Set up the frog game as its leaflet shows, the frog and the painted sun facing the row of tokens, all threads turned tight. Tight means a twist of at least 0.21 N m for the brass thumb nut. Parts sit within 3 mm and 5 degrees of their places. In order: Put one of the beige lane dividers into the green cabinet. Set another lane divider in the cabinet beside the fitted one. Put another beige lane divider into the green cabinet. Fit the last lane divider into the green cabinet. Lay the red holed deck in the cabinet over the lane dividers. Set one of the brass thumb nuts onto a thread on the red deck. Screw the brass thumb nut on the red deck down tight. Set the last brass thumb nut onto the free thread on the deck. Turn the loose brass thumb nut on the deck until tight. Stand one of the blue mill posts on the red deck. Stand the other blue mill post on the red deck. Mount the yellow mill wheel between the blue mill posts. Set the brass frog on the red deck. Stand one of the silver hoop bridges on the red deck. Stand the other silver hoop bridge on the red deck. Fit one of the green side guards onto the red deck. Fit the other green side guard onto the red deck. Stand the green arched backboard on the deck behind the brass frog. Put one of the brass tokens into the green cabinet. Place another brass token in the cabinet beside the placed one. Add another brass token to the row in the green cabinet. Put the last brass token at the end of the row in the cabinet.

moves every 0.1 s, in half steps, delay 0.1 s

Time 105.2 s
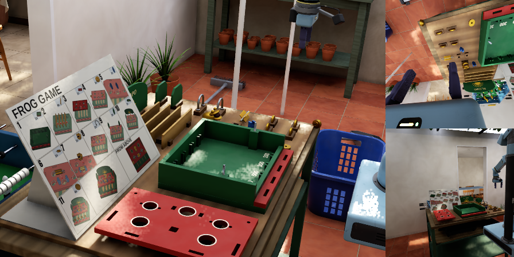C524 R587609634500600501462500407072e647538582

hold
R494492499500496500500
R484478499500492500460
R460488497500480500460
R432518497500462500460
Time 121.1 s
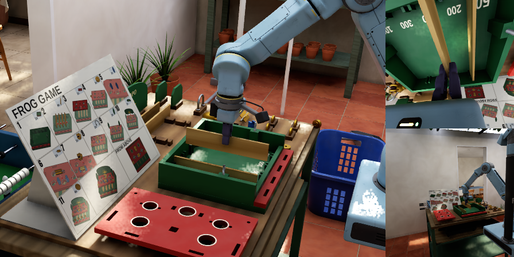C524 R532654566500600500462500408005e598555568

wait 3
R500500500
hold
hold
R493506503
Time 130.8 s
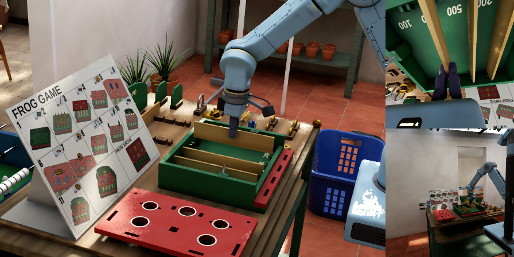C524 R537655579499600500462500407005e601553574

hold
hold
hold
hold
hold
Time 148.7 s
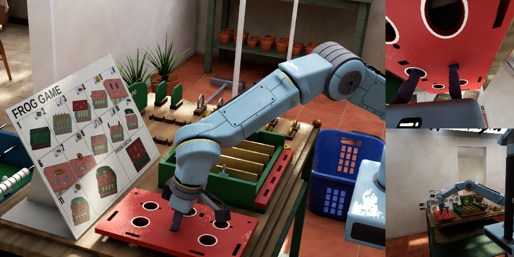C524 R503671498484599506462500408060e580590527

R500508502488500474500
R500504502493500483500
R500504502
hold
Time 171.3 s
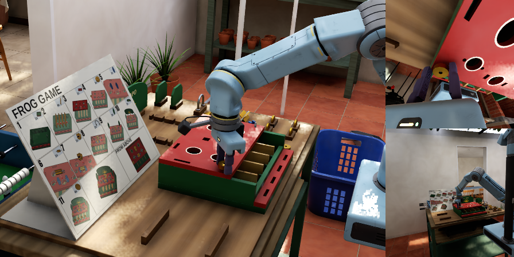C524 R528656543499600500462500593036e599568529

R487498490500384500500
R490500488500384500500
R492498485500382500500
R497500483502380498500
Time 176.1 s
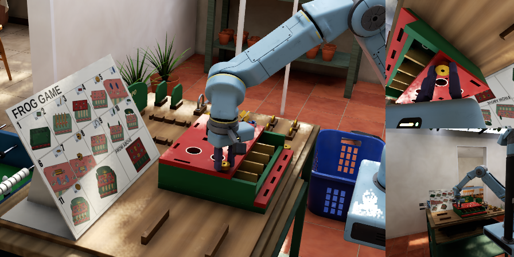C524 R527655537499600500415500447025e596562546

R496502513500612502500
R500502512500614502500
R502500512500612502500
R504500511500612502500
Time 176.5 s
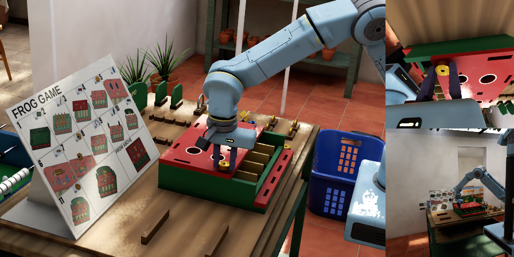C524 R526655540500600500408500538025e597564539

R507500509500612502500
R509500508500614502500
R507500505500592502500
R504500503502548502500
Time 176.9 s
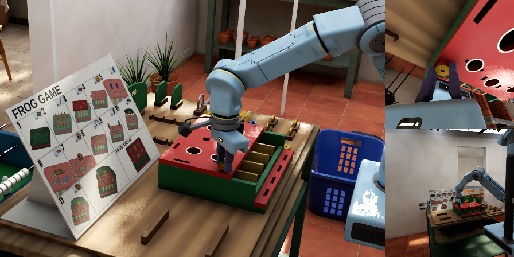C524 R528655542500600500466500594025e599567531

hold
hold
R498500502500498502511
hold
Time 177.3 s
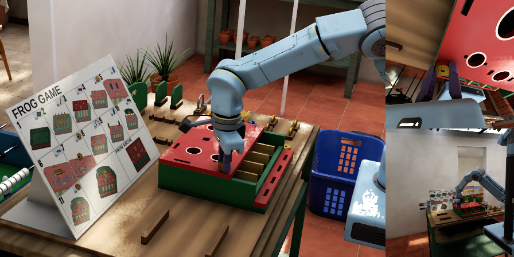C524 R529655542499600500478500597025e600568529

hold
hold
hold
R500500502500494500500
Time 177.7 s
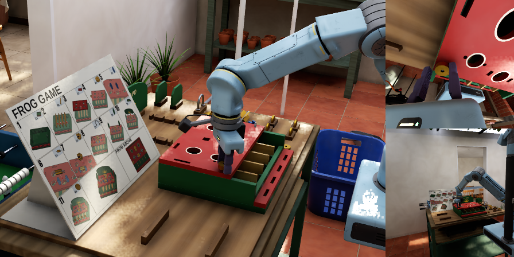C524 R528655542499600500477500597036e600568529

R497500504500484500500
R491502503502446500500
R487502496502406500500
R487500492500388498500
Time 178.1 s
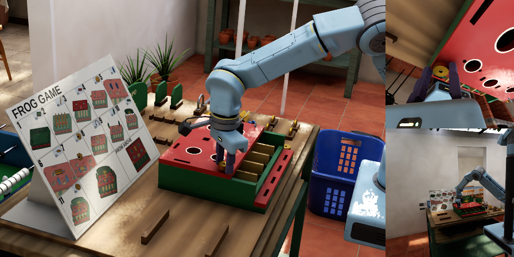C524 R527656543498600500458499591036e599567531

R490498488500382498500
R492500485502380500500
R495500481502380500500
R499500482500382498500
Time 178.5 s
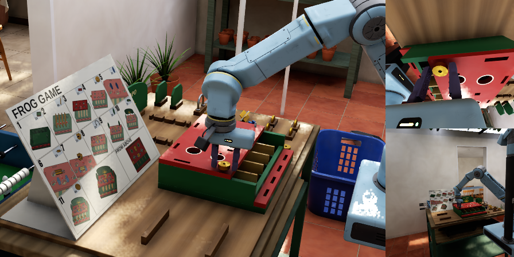C524 R525656540498600500401498516036e596564540

R503500484500384498500e493492527
R506500487500384500500e498492526
R510500486500382500500
R514500490500384500500
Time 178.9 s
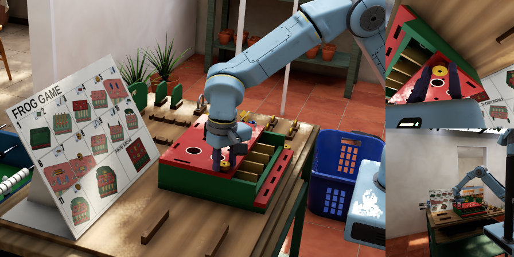C524 R526655537499600500419499442036e595562547

R515500492502382500500
R517500495502382500500
R516500499500382500500
R517500505500384498500
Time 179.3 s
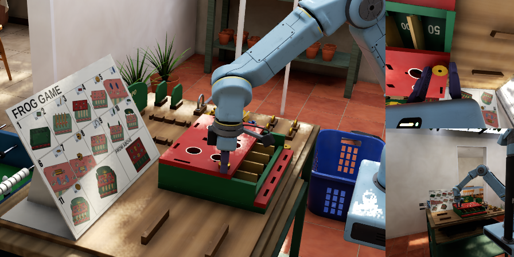C524 R529655535498600500505500400036e595560554

R517500507502382498500
R513500508500382500500
R510500512500384500500
R508500515500388500500
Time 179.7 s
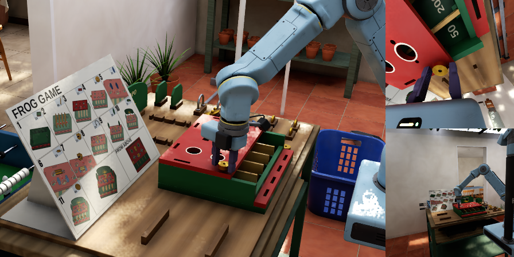C524 R532655536499600500573501432036e595559563

R506500515500388500500
R501500516500390500500
R497500516500392500500
R495500515500392500500
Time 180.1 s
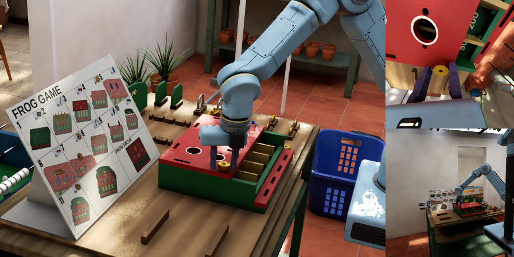C524 R533655540499600500598501520036e593558571

R491500515500392500500
R490500511500404500500e488508524
R491500503500436500500e490508511
R495500495500470500464
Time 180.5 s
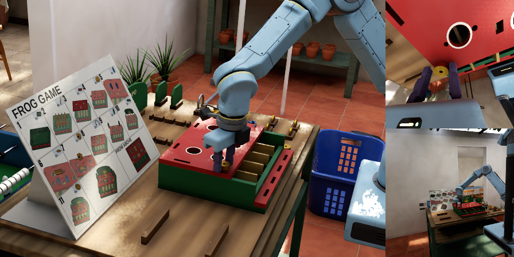C524 R531655543499600500564501577036e591560578

R496500497
R498500500500498500500
hold
hold
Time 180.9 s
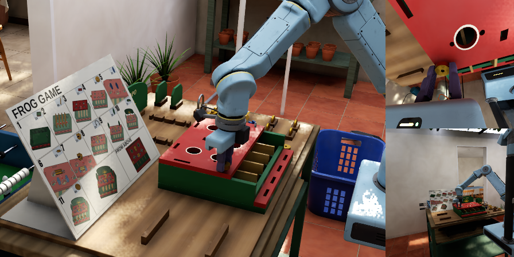C524 R531655542499600500553501585026e590561579

hold
R500500500500518500500
R505500497500558500500
R505500493500592500500
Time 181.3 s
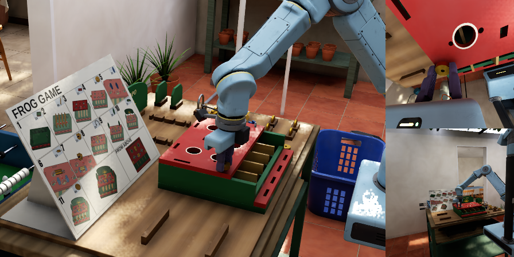C524 R531655542499600500557501582025e590561579

R506500489500606500500
R504500488500608500500
R502500488500610500500
R498500488500610500500
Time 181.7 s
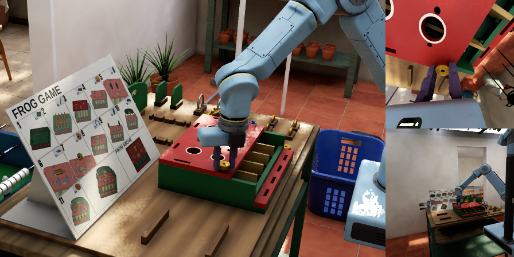C524 R532655540499600500599501512025e593559572

R496500487500612500500
R494500489500614502500
R491500490500612502500
R489500492500612502500
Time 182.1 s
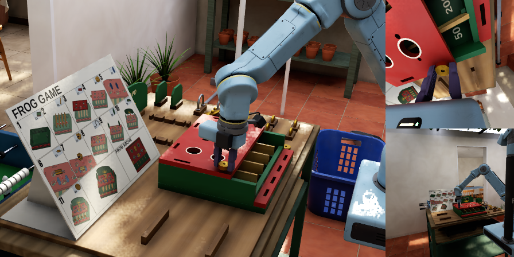C524 R531655537499600500575501433025e594559564

R487500494500610502500
R487500496500612502500
R486500500500614502500
R486500502500612502500
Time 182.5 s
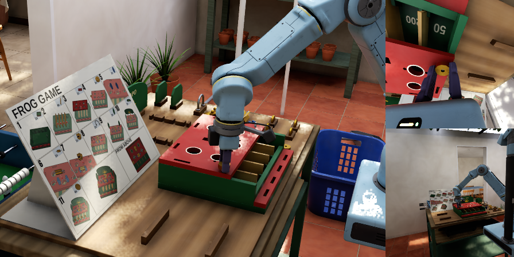C524 R529655536499600500500500400025e595560556

R487500504500610502500
R487500506500614502500
R489500508500614502500
R490500511500610502500
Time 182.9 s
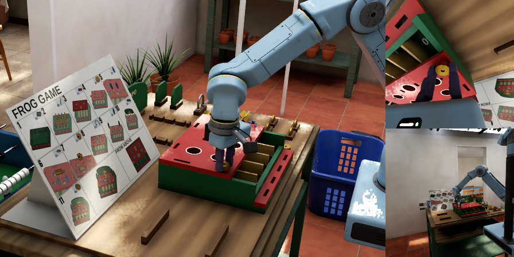C524 R527655537499600500425500434025e595561549

R494500511500610502500e506510461
R496500512500612502500
R498500512500612502500
R500500512500612502500
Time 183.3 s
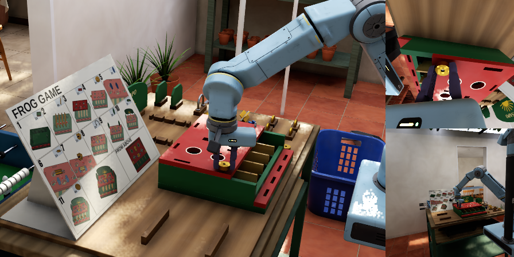C524 R526656539500600500400500502025e596563541

R504500511500612502500
R505500509500612502500
R507500507500612502500
R507500505500600502500
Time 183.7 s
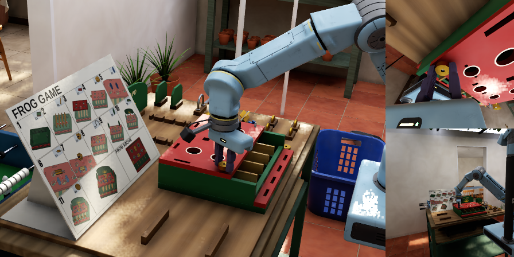C524 R527656542500600500443500582025e598566534

R504500503502560502500
R500500502502522502500
hold
hold
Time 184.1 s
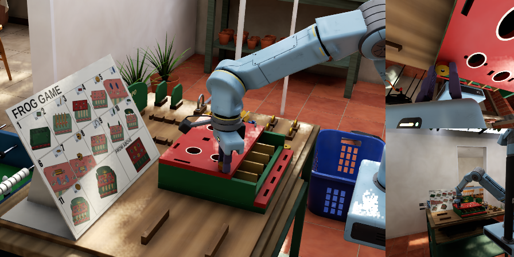C524 R529656542500600500478500597025e600568528

R498500502500500502511
hold
hold
hold
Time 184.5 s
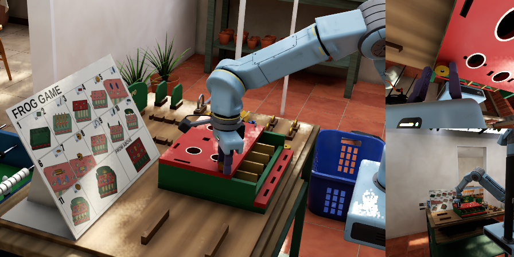C524 R528656542499600500478500598036e600568528

R500500500502496500500
R499500504500492500500
R495502503500478500500
R489502502500438500500
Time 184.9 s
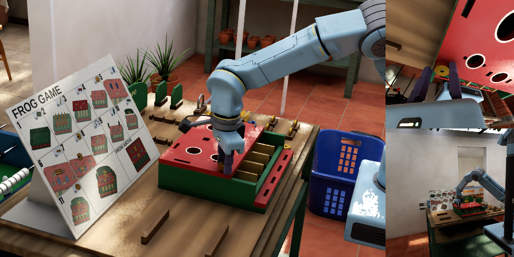C524 R528656543499600500473500596036e600568529

R487500494502400500500
R487500490502384500500
R490500486500380498500
R492500485500380498500
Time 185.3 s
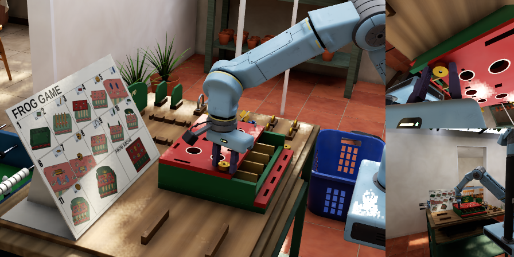C524 R526656541498600500416498554036e597565536

R497500483500382500500
R501500482502380500500
R505500485502382500500
R507500485500384498500
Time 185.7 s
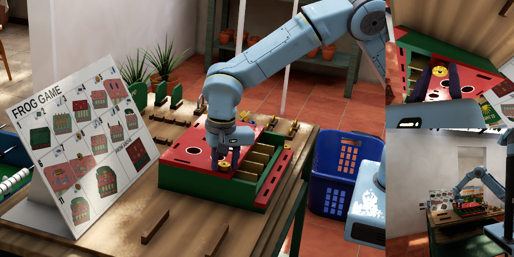C524 R525656538498600500406499467036e595563544

R510498487500384498500
R514500490502384500500
R517500493500380500500
R517500497500382500500
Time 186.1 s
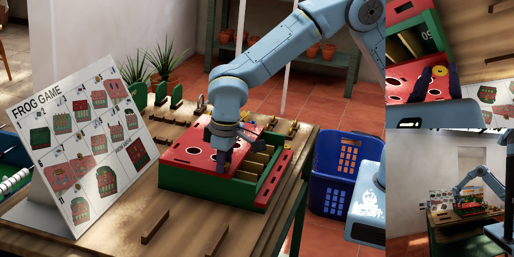C524 R528656535498600500465500406036e595561551

R516500501500382500500
R518500503502382500500
R515500507502384500500
R513500510500384498500e501494531
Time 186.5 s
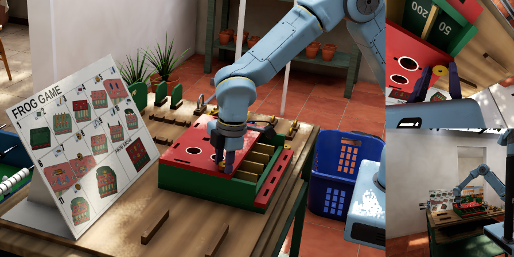C524 R531656535498600500551501414036e595559559

R510500514500386498500e499496532
R508500515500388500500
R505500517500386500500
R501500516500390500500
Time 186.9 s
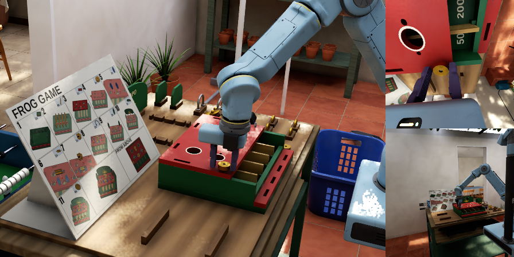C524 R533656539499600500599501483036e594558567

R498500514500392500500
R493500515500392500500
R492500513500394500500
R490500509500412500500
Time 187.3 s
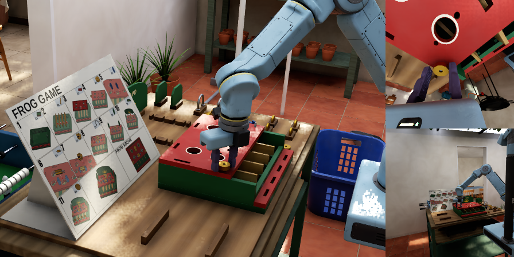C524 R532656542499600500580501560036e592559575

R490500500500444500500
R492500497500474500464
hold
hold
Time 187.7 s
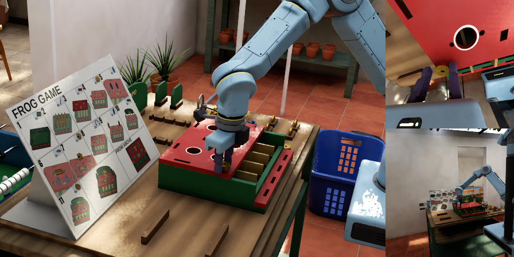C524 R531655542499600500553501585036e590561580

hold
hold
hold
R502500498500524500500
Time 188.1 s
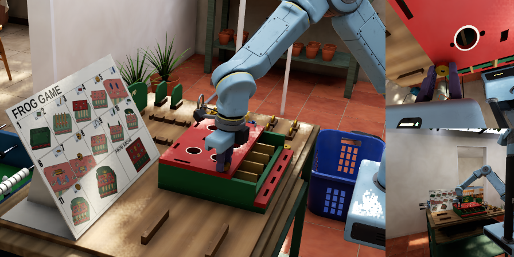C524 R530655542498600500553501585025e590561580

R507500493500566500500
R508500491500596500500
R506500489500606500500
R504500487500610500500
